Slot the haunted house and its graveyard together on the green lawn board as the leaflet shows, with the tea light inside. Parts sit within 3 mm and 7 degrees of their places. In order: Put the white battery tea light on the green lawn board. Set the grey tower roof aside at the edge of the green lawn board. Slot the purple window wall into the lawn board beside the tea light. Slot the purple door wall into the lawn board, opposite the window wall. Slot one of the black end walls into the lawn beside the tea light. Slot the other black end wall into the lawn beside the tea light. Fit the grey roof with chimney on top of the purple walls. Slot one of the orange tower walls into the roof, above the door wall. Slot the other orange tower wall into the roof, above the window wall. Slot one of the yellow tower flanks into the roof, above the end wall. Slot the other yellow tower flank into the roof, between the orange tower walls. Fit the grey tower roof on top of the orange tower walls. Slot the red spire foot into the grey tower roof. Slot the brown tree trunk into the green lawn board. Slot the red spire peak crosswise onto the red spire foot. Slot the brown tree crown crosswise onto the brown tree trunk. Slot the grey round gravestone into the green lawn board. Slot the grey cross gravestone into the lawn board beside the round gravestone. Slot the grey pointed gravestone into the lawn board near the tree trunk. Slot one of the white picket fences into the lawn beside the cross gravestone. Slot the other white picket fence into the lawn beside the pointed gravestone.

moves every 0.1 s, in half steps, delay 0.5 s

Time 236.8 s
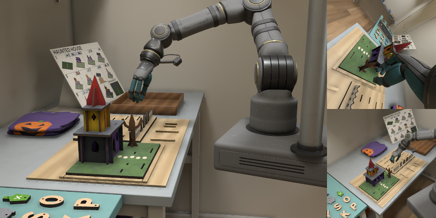C514 R481567557482598504451495413016t513525605i517553606m504553605e574500580

R502510562494544497500
R502508564494544497500
R502508564494542497500
R504508564495542495500
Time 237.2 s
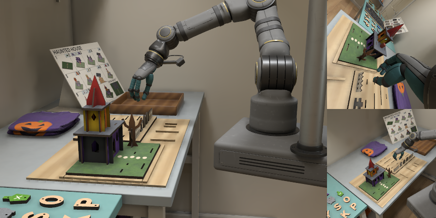C514 R482568569487599506429495430016t513525605i517553606m504553605e578498578

R504508562495544495500
R502508562497544495500
R502508562497544495500
R502508564495544495500
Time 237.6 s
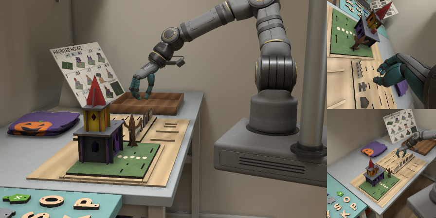C514 R483570581491599505412494453016t513525605i517553606m504553605e579496575

R504508564495544495500
R504514562497544495500
R503522556497540495500
R502542541498526498500
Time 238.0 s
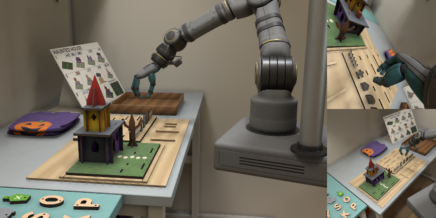C514 R484572592495600504402496479016t513525605i517553606m504553605e577494573

R501560525
R500562512500504500500
R499550504
R500528500
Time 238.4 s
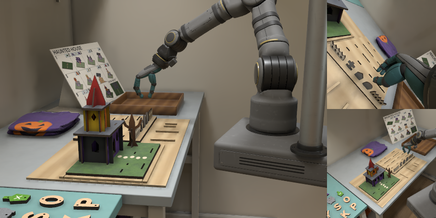C514 R484574603499600501400499508016t513525605i517553606m504553605e573493571

hold
hold
hold
hold
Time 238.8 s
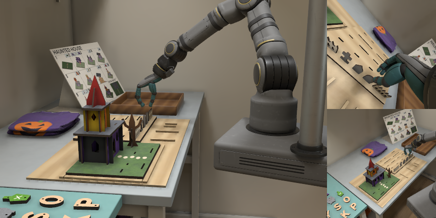C514 R485584608500600500401500516016t513525605i517553606m504553605e570496574

hold
Re504506499
R500498500e505512495
Re506516489
Re507518487
R498498500e507522485
Re507526483
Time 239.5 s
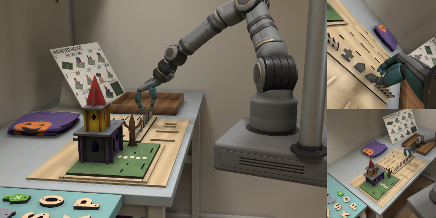C514 R485587608500600500401500516016t513525605i517553606m504553605e569497576

Re508530481
Re508532481
Re508534481
R500498502e506534481
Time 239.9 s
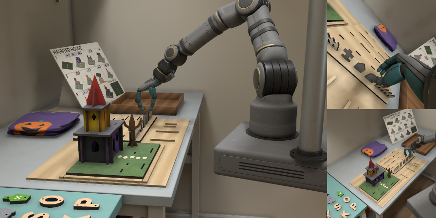C514 R485587608500600500401500516016t513525605i517553606m504553605e570500574

Re506534481
Re505534483
R500500500e505536483
Re503532484
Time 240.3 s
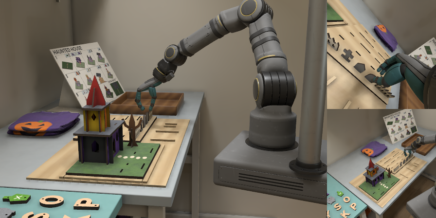C514 R485586608500600500401500516016t513525605i517553606m504553605e571505571

Re502528488
R498500500e502522492
Re501518494
hold
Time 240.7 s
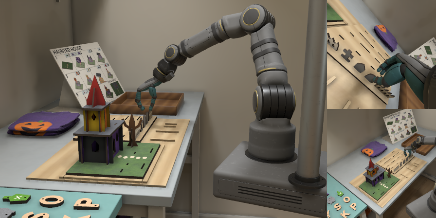C514 R485586608500600500401500516016t513525605i517553606m504553605e573511568

hold
hold
hold
hold
